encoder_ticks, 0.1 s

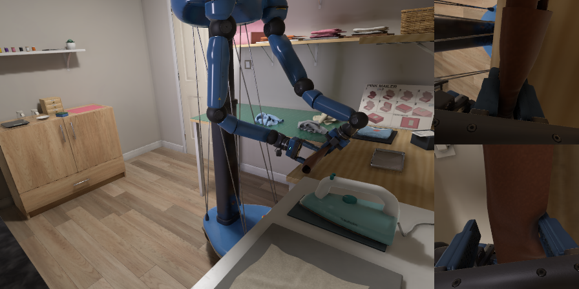R joints -53 -13 81 -89 -51 18, 436 -34 876, 97 -1 -25, -25 0 -97, 75. L joints -16 31 45 10 -112 -75, 443 78 866, -60 1 -80, 80 -1 -60, 22. Torso joints 786. Base. Camera 831 -1129 1380, -63 69 -36, 76 65 -6
1445,1895,2968,1032,1464,2248,75,1870,2398,2562,2157,776,1200,22,786,0,0,2048

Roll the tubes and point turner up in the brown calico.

1462,1872,3075,1234,1481,2048,78,1863,2338,2689,2144,778,1211,19,786,0,0,2048
